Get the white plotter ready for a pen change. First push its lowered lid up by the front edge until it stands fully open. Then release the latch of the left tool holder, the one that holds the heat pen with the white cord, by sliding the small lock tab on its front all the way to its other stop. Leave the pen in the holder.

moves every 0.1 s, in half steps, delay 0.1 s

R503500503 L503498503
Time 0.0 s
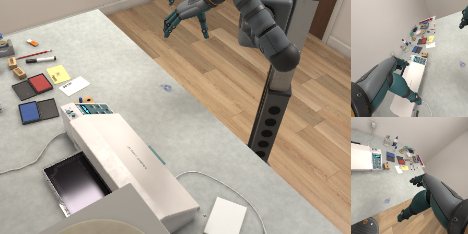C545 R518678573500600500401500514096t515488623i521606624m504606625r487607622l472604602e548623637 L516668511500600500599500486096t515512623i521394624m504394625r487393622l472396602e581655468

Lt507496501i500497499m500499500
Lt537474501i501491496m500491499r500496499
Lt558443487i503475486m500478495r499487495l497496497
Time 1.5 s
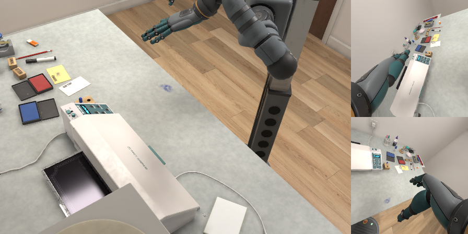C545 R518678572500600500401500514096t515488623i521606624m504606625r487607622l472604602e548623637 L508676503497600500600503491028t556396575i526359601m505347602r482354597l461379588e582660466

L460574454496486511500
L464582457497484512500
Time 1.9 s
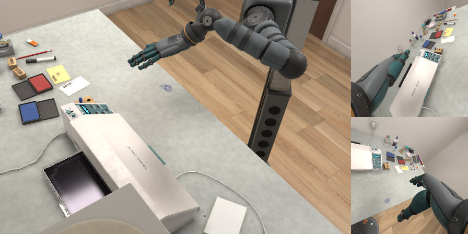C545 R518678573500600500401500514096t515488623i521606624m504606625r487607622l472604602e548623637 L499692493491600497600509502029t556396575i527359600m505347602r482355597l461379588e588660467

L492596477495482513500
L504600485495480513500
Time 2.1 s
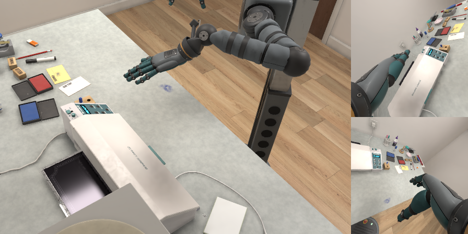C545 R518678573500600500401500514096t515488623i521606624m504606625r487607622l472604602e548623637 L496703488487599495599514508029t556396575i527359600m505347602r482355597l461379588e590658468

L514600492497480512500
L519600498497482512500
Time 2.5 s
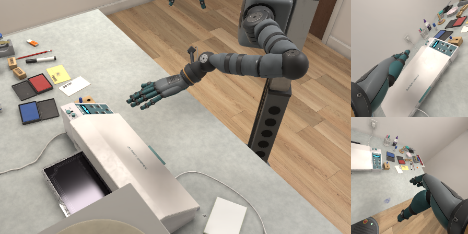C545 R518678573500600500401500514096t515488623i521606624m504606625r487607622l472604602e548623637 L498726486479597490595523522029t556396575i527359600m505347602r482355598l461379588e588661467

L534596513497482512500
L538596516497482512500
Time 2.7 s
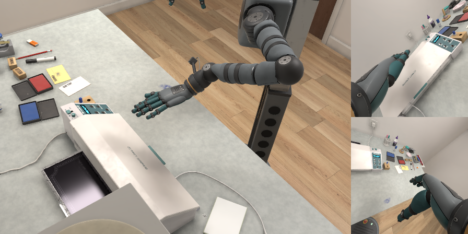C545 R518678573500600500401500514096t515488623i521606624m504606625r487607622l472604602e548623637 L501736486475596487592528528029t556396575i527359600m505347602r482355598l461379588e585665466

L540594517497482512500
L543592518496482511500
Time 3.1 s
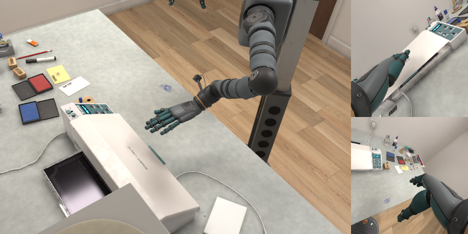C545 R518678573500600500401500514096t515488623i521606624m504606625r487607622l472604602e548623637 L509758490469593481584537540029t556396575i527359600m505347602r482355598l461379588e568677466

L539588518496482511500
L533580516498484510500e463592540
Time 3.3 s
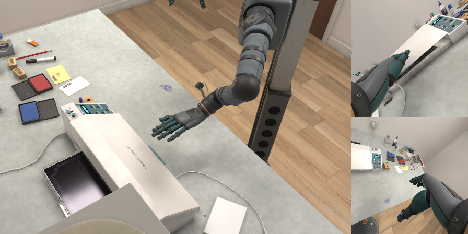C545 R518678573500600500401500514096t515488623i521606624m504606625r487607622l472604602e548623637 L514771492465591477578542546029t556396575i527359600m505347602r482355598l461379588e554692472

L527566512499486507500
L522550506498490505500
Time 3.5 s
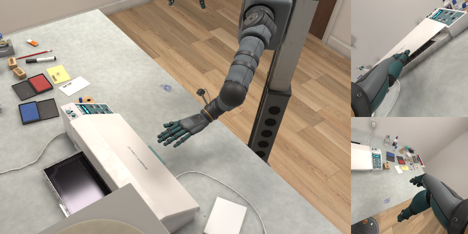C545 R518678573500600500401500514096t515488623i521606624m504606625r487607622l472604602e548623637 L516777493463589475575545549029t556396575i527359600m505347602r482355598l461379588e553697474

R503498501 L513530505498494505500
L506514504
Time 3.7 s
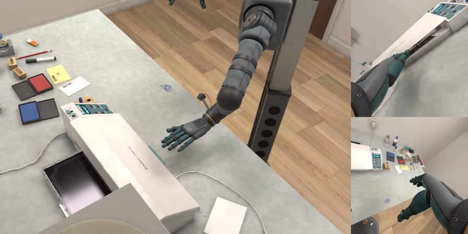C545 R518678573500600500401500514096t515488623i521606624m504606625r487607622l472604602e548623637 L519783494462588472571547552029t556396575i527359600m505347602r482355598l461379588e552703477

hold
hold
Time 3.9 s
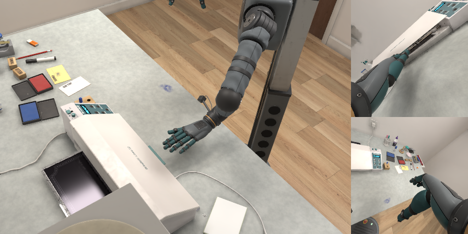C545 R518678573500600500401500514096t515488623i521606624m504606625r487607622l472604602e548623637 L520785494462588472570548553029t556396575i527359600m505347602r482355598l461379588e552706478

hold
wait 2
L503498501
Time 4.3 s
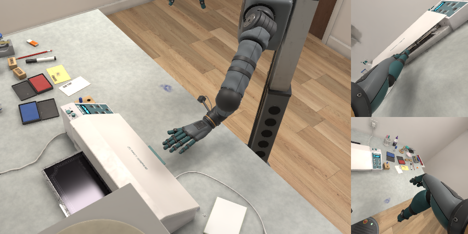C545 R518678573500600500401500514096t515488623i521606624m504606625r487607622l472604602e548623637 L520785494462588472570547553029t556396575i527359600m505347602r482355598l461379588e552706478

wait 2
L489514494499498498500
L475528487
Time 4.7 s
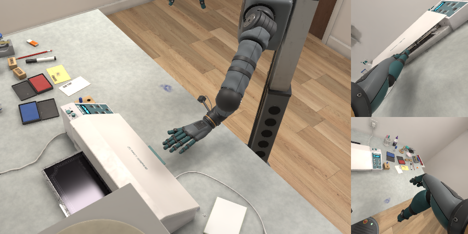C545 R518678573500600500401500514096t515488623i521606624m504606625r487607622l472604602e548623637 L520785494462588472570547553029t556396575i527359600m505347602r482355598l461379588e552705478

L464526479502500499500
L462516473
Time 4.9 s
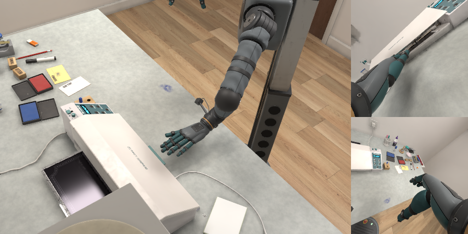C545 R518678573500600500401500514096t515488623i521606624m504606625r487607622l472604602e548623637 L517788492463588471570547553029t556396575i527359600m505347602r482355598l461379588e551706479

L466504471
L471490478
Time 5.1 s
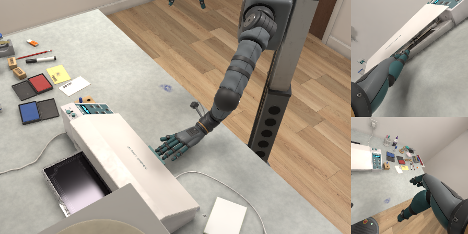C545 R518678573500600500401500514096t515488623i521606624m504606625r487607622l472604602e548623637 L512791489463589472571546553029t556396575i527359600m505347602r482355598l461379588e551706479

L484466489
L500444500
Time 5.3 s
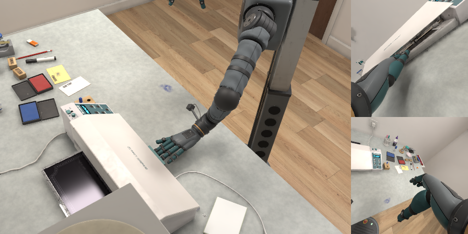C545 R518678572500600500401500514096t515488623i521606624m504606625r487607622l472604602e548623637 L509790486463589472571546554029t556396575i527359600m505347602r482355598l461379588e551704478

L506430504
L508422508m499498497
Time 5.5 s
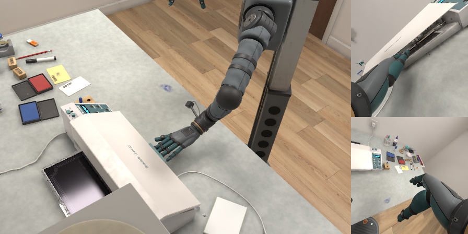C545 R518678572500600500401500514096t515488623i521606624m504606625r487607622l472604602e548623637 L509785486464589472571546554027t556396575i527359600m505349605r482355598l461379588e552700475

L507410506m499497497
L501400502m499496496
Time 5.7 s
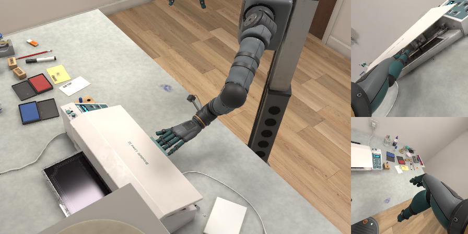C545 R518678573500600500401500514096t515488623i521606624m504606625r487607622l472604602e548623637 L509774487464589472571546554027t556396575i527359600m504350605r482355598l461379588e556691471

L493398494m500496495
L484400489
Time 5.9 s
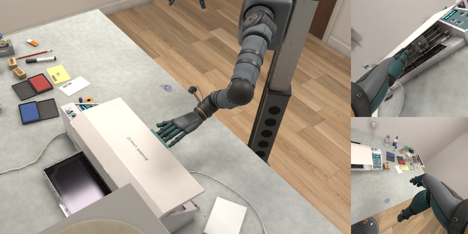C545 R518678572500600500401500514096t515488623i521606624m504606625r487607622l472604602e548623637 L509763487464589472571546554028t556396575i527359600m504348604r482355598l461379588e561684468

L475404483m500497495
L465408476
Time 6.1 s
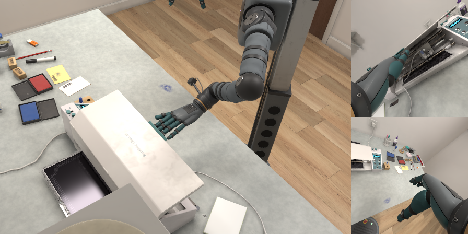C545 R518678573500600500401500514096t515488623i521606624m504606625r487607622l472604602e548623637 L507755486464589472571546554028t556396575i527359600m504348604r482356599l461379588e564680466

L458414468r500498498
L451420463r500499499
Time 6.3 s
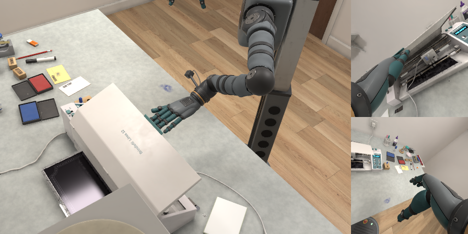C545 R518678573500600500401500514096t515488623i521606624m504606625r487607622l472604602e548623637 L504744483464589472571546554027t556396575i527359600m504349606r482356598l461379588e570673465

L445428459m500494492
L439436455e515500500
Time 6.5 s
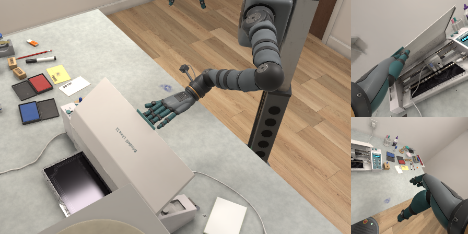C545 R518678573500600500401500514096t515488623i521606624m504606625r487607622l472604602e548623637 L498736478464589472571545554027t556396575i527359600m504350606r482354597l461379588e575669465

L433448451m500494491
L429456448m501494490
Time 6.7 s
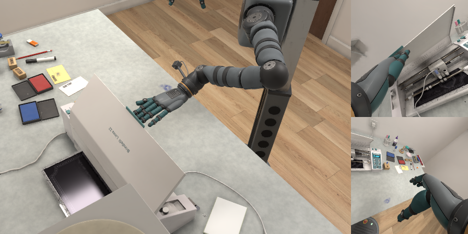C545 R518678573500600500401500514096t515488623i521606624m504606625r487607622l472604602e548623637 L491729473464589472571545554027t556396575i527359600m504349606r482355597l461379588e577669465

L432468449m501494490
L438478453m501493489
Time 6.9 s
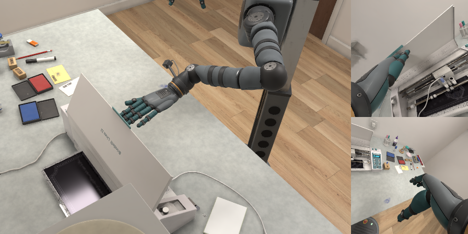C545 R518678573500600500401500514096t515488623i521606624m504606625r487607622l472604602e548623637 L481723466464589472571546554028t556396575i527359600m504347603r482355597l460379588e574671465

L445490459m500493488
L452496466m500494489
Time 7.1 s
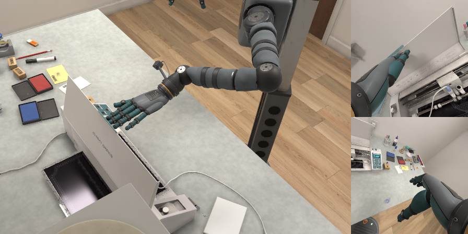C545 R518678573500600500401500514096t515488623i521606624m504606625r487607622l472604602e548623637 L475722461464589472571546554029t556396575i527359600m505346601r482355597l460379588e572671465

L465498474m499494489
L474500481m499495489
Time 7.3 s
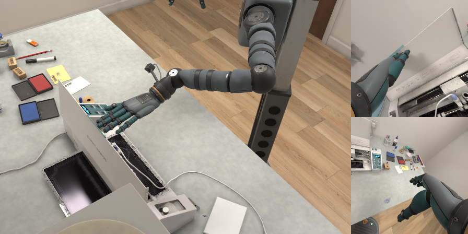C545 R518678573500600500401500514096t515488623i521606624m504606625r487607622l472604602e548623637 L469722457464589472571546554030t556396575i527359600m505343598r482355597l460379588e568673466

L484500488m499495489
L492498492m499495489
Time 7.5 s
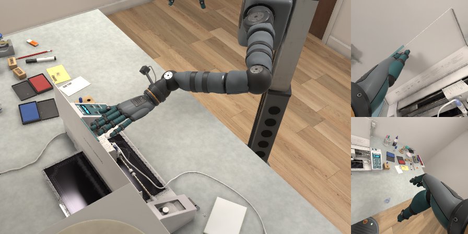C545 R518678573500600500401500514096t515488623i521606624m504606625r487607622l472604602e548623637 L466722455464589472571546554031t556396575i527359600m505342596r482355597l460379588e566674466

L498496495m500497492
L498496496m500497494
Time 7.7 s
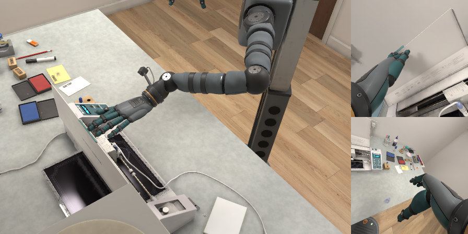C545 R518678573500600500401500514096t515488623i521606624m504606625r487607622l472604602e548623637 L465722454463589472571546553031t556396575i527359600m504343594r482355597l460379588e565674466

L506496504m499497495
L516498511m499496496
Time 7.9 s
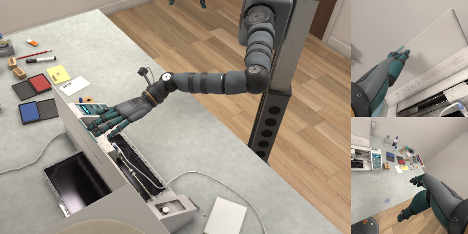C545 R518678573500600500401500514096t515488623i521606624m504606625r487607622l472604602e548623637 L465722454463588472571547553030t556396575i527359600m505344594r482355597l460379588e565675466

L516498512m499500503
Lm500504509
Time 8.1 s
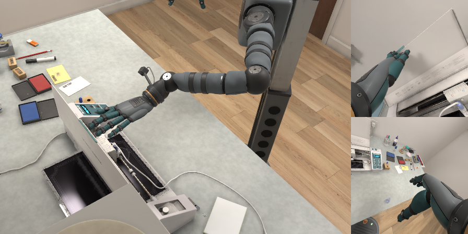C545 R518678572500600500401500514096t515488623i521606624m504606625r487607622l472604602e548623637 L466722454463588472571547553032t556396575i527359600m504340589r482355597l460379588e566674466

L506498504m500505509
hold
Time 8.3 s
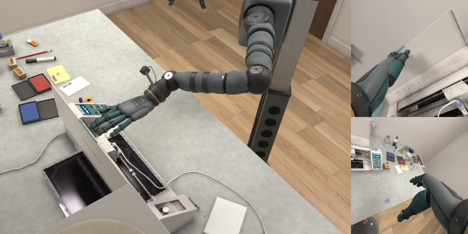C545 R518678572500600500401500514096t515488623i521606624m504606625r487607622l472604602e548623637 L467722455463588472571547553031t556396575i527359600m504341593r482355597l460379588e567674466

Lm500503505
Ll500498497
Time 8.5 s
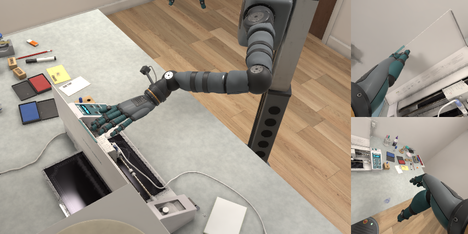C545 R518678573500600500401500514096t515488623i521606624m504606625r487607622l472604602e548623637 L467722455463589472571546553030t556396575i527359600m504344598r482355597l460379588e567674466

Lt503502501i499499499m500503504l500499499
Lt518518511i496507507m500521517r501507507
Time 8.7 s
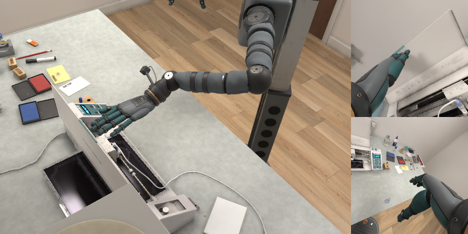C545 R518678573500600500401500514096t515488623i521606624m504606625r487607622l472604602e548623637 L467722455463589472571546553029t556396575i527359600m504346601r482355597l460379588e567674466

Lt521547529i492515513m500574521r503550523l502519513
Lt501575544i490531521m501602488r506593504l511561513
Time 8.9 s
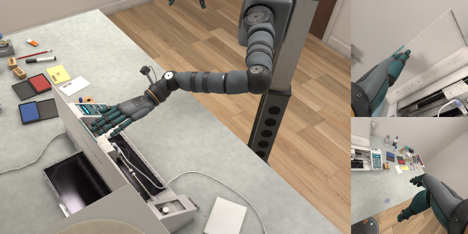C545 R518678573500600500401500514096t515488623i521606624m504606625r487607622l472604602e548623637 L467722455463589472571546553029t561400577i525360601m504351606r482356599l461378587e567674466

Lt459591540i493525515m502584457r507593465l517579484
Lt444573523i496516509m502539453r505555447l513559461
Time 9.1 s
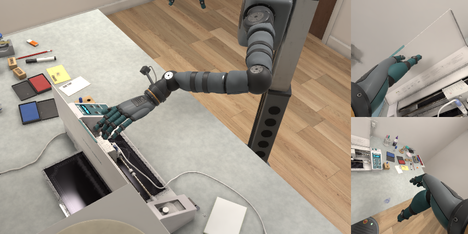C545 R518678573500600500401500514096t515488623i521606624m504606625r487607622l472604602e548623637 L467722455463589472571546553028t573451610i517380617m505437612r486427616l468419605e567674466

Lt453544505i499509504l510523460
Lt481518498m501501492l505502481
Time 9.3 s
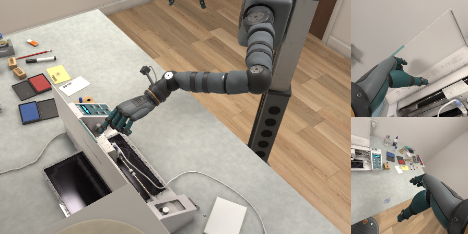C545 R518678573500600500401500514096t515488623i521606624m504606625r487607622l472604602e548623637 L467722455463589472571546553062t531500626i515389622m506456578r490460573l476460571e567674466

Lt490508498r500500496
L504502505503496501500t495495500i500507502m500500499l501500498
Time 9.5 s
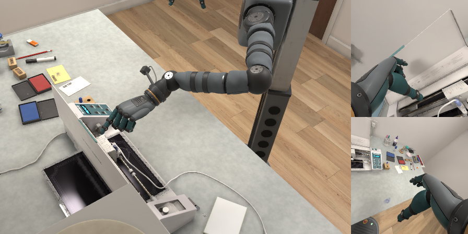C545 R518678573500600500401500514096t515488623i521606624m504606625r487607622l472604602e548623637 L467722455463589472571546553069t520508624i515393623m506456575r490460568l478461562e567674466

L505510511508488503500t496488501i500511502
L508520518512482503500t498487500i499511501
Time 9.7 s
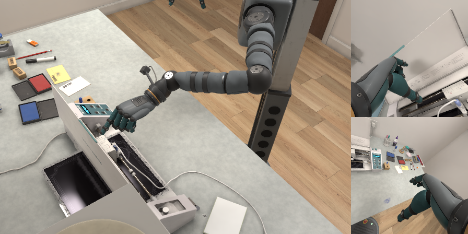C545 R518678573500600500401500514096t515488623i521606624m504606625r487607622l472604602e548623637 L467722455463589472570546555069t517510624i515395624m506456574r490460566l479461560e566674466

L510524522517476504500t500489500i500512500
L511528526519472505500t500490500i500511500
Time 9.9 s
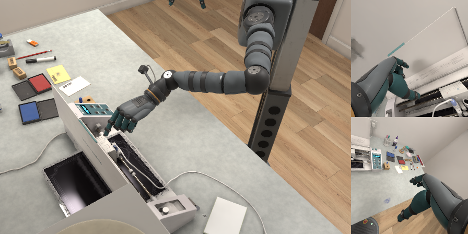C545 R518678573500600500401500514096t515488623i521606624m504606625r487607622l472604602e548623637 L468725457464590474565544561054t515499625i515404626m506456574r490460566l478461560e565675466

L512528527519470505500t500487500i500512500
L510528528519470505500t500487500i500512500
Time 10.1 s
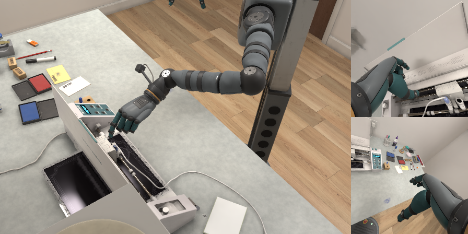C545 R518678573500600500401500514096t515488623i521606624m504606625r487607622l472604602e548623637 L469728460465591477557540571045t515494625i515411625m506456574r490460566l478461560e562676467

L510528528519472505500t500490500i500512500
L510528528519472505500t500491500i500512500
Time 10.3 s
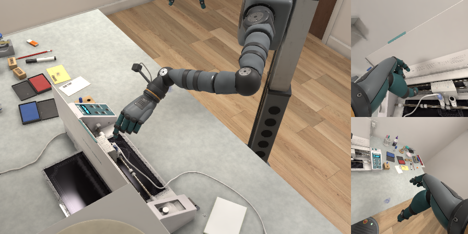C545 R518678573500600500401500514096t515488623i521606624m504606625r487607622l472604602e548623637 L470731463466592480548535580033t515486625i515419625m506456574r490460566l478461560e559678468

L510528528519472505500t500492500i500512500
L509526526520472506500t500491500i500505500
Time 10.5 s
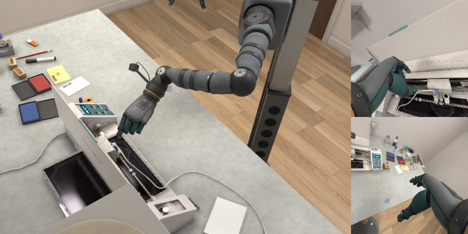C545 R518678573500600500401500514096t515488623i521606624m504606625r487607622l472604602e548623637 L471735466466592483538530588024t515481625i515426625m506456574r490460566l478461560e556679469

L508526527520470506500t500497500i500506500
L507528525519470505500t500496500i500503500
